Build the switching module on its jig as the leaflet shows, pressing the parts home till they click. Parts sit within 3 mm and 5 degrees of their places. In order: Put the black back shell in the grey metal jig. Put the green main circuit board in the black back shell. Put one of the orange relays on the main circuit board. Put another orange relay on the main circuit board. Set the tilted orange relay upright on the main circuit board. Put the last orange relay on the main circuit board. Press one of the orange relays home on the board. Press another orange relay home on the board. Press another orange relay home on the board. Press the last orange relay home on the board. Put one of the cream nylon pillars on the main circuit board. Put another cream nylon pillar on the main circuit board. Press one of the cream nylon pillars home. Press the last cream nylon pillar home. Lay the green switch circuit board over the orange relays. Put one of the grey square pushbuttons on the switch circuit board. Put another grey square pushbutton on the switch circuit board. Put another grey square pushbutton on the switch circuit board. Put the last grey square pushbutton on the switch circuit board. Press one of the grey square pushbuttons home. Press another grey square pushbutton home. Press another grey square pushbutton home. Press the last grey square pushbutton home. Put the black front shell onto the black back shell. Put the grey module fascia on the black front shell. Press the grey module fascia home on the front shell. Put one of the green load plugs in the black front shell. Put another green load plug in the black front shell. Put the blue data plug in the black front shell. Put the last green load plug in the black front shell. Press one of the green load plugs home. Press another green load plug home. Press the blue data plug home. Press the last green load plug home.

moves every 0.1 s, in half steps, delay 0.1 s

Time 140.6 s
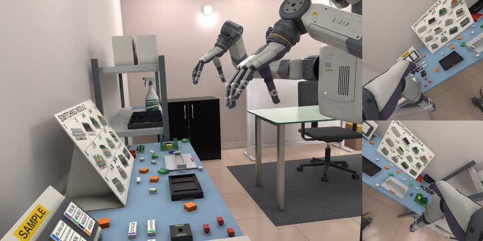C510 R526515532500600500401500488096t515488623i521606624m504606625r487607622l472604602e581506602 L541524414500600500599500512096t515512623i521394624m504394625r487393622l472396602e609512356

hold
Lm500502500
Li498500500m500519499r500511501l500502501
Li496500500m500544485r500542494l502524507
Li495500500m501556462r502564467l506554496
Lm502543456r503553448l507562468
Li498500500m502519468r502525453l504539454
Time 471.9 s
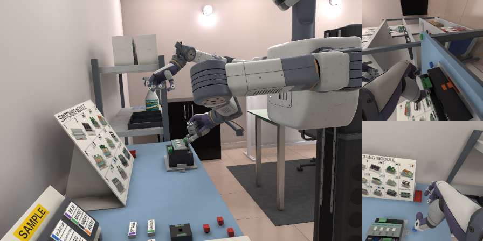C510 R474524538494587451401500513033t515513610i515580611m507543574r491540566l478539560e561501614 L500571510420559491511499401018t516476624i515431625m507455563r490457557l478458551e516512417

L500508500
L501508501
L501506501
L500506500
hold
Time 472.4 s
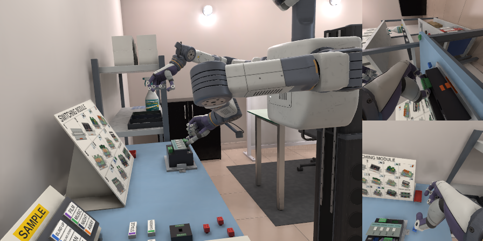C510 R474524538494587451401500513033t515513610i515580611m507543574r491540566l478539560e561501614 L500573510420559491510498401018t516476624i515431625m507455563r490457557l478458551e516513417

L500502500
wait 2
L500502500
L500506500
L500508500
L500506500
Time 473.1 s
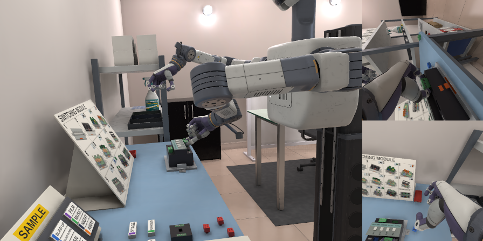C510 R474524538494587451401500513033t515513610i515580611m507543574r491540566l478539560e561501614 L500574510420559491510498401018t516476624i515431625m507455563r490457557l478458551e516514418

hold
hold
hold
Lt500496499i501504499
Lt500499500i500501500
Lt500502500i500498500
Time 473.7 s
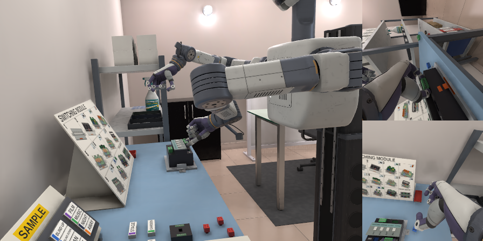C510 R474524538494587451401500513033t515513610i515580611m507543574r491540566l478539560e561501614 L500575510420559491510498401019t516477624i515431625m507455563r490457557l478458551e516515418

Lt500504500i500496500
Lt500504500i500496500
Li500496500m500500501r500500501l500500501
Lt499502500m500501505r500502504
Lt499501500m500500506r500501504l501503503
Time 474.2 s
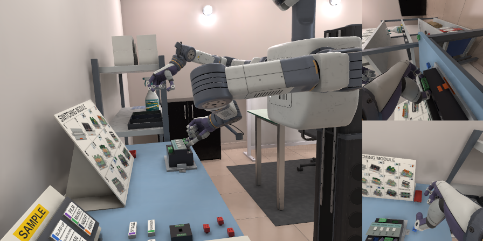C510 R474524538494587451401500513033t515513610i515580611m507543574r491540566l478539560e561501614 L500575510420559491510498401026t516481624i515426625m507455563r490457557l478458552e516515418

L500498500m500500506r500502506l501501503
L500494500m500500506r500500504l501502506
L500488500r500500502
L500484500m500501504r500500502l500501504
L500484500r500501502
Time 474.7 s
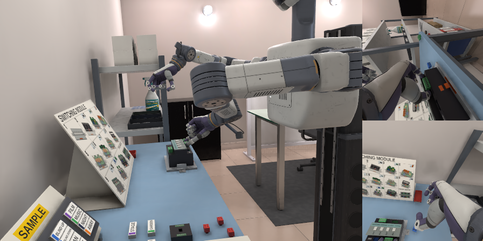C510 R474524538494587451401500513033t515513610i515580611m507543574r491540566l478539560e561501614 L500573510420559491510498401026t515482624i515425625m507456572r490458564l479461558e516514417

hold
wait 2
Ri500501502 Lr500500501
Rt501496506i499507508
Rt502488513i499516513
Rt498479513i500521511
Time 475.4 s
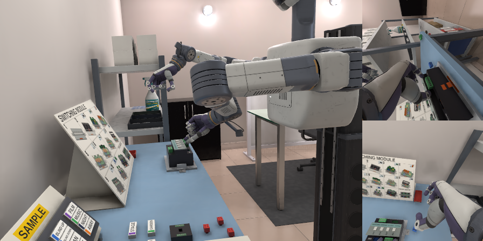C510 R474524538494587451401500513042t516509616i514588619m507543574r491540566l478539560e561501614 L500571510420559491510498401026t515482624i515425625m507457574r490460566l478461559e516513417

Rt499479507i501516505
Rt501486501i501508500
Rt501494499
hold
hold
R482476508501506499500t499512501i500488501 L497468492501496499500
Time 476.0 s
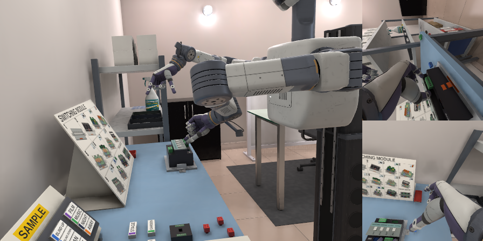C510 R474524538494587451401500513071t516488623i515605624m507543574r491540566l478539560e561501614 L500571510420559491510498401026t515482624i515425625m507457574r490460566l478461559e516513417

R467454516503514497500 L492438479504490496500
R465460514504530496500t499513501i500487501 L482422457507478490500e504448466
R474488511505544491500t500512500i500488500 L473428435508466485500e506450454
R483514506507552490500t500513500i500487500 L465434420509458481500e510460439
R493532505509556490500t500512500i500489500 L462444408512454478500e515470433
